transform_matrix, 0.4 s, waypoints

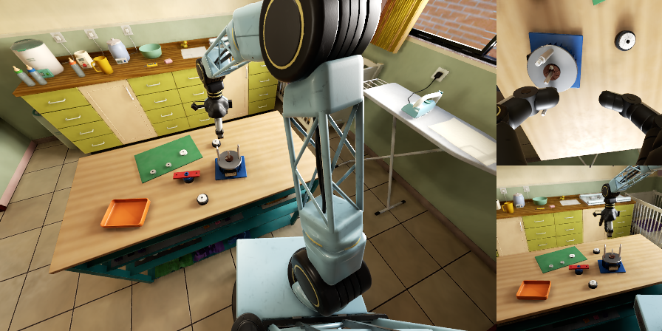R 661 306 226, 1 0 -100, 100 8 1, 48, tips 0 -37 158, 30 125 157, 0 35 160, -30 122 159. Camera 15 200 783, 61 -2 -79, -4 -100 0
matrix: -0.083 0.996 0.007 0.661 0.997 0.083 0.004 0.306 0.003 0.008 -1.000 0.226; gripper: 0.048; thumb: 0.000 -0.037 0.158; index: 0.030 0.125 0.157; middle: 0.000 0.035 0.160; ring: -0.030 0.122 0.159

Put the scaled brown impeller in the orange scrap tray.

matrix: -0.114 0.994 0.003 0.599 0.994 0.114 0.002 0.276 0.002 0.004 -1.000 0.217; gripper: 0.049; index: 0.030 0.124 0.157; ring: -0.030 0.125 0.156
